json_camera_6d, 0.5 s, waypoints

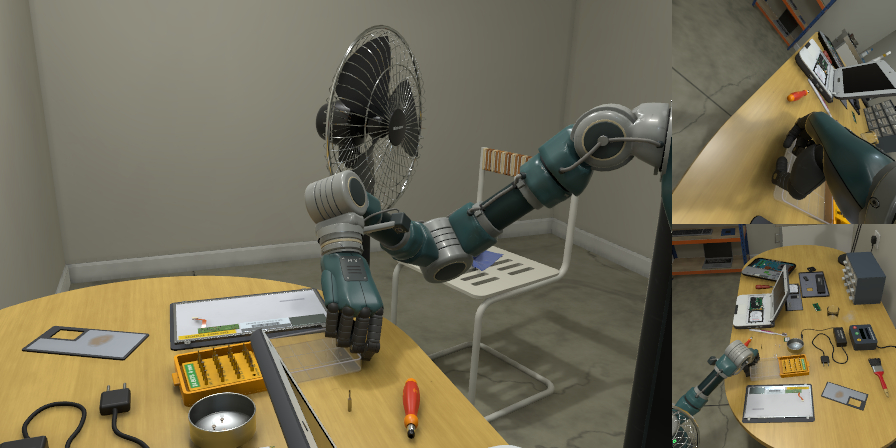R 24 180 832, -13 96 24, 34 28 -90, 6, tips 18 31 106, 18 62 107, 6 43 74, -10 40 66, -22 39 59. Camera 413, 0 -96 -29
{"arm": {"position": [0.024, 0.180, 0.832], "rotation": [0.930, 0.037, 0.366, 0.342, 0.275, -0.898], "gripper": 0.006, "thumb": [0.018, 0.031, 0.106], "index": [0.018, 0.062, 0.107], "middle": [0.006, 0.043, 0.074], "ring": [-0.010, 0.040, 0.066], "little": [-0.022, 0.039, 0.059]}}

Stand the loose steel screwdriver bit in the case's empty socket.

{"arm": {"position": [0.005, 0.182, 0.824], "rotation": [0.930, 0.039, 0.365, 0.342, 0.275, -0.899], "gripper": 0.006, "thumb": [0.017, 0.031, 0.106], "index": [0.018, 0.062, 0.108], "middle": [0.006, 0.044, 0.074], "ring": [-0.010, 0.040, 0.065], "little": [-0.021, 0.039, 0.059]}}
